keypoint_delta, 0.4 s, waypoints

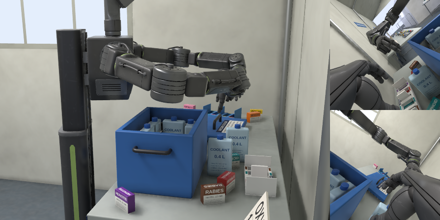R 203 297 1344, -18 89 41, 13 -39 91, 54, tips 12 6 105, 20 72 105, 5 73 105, -8 34 56, -18 33 50. L 299 296 1497, -4 92 -39, 8 39 92, 54, tips 12 -6 105, 20 -72 105, 5 -72 106, -9 -34 56, -18 -33 50. Base. Camera 580, 0 23 97, 100 0 0

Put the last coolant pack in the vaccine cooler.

R508615498500500500500499499i500500500m500500500r500500500l500500500 L500500500501503504501499496m500500500r500500500l501500499
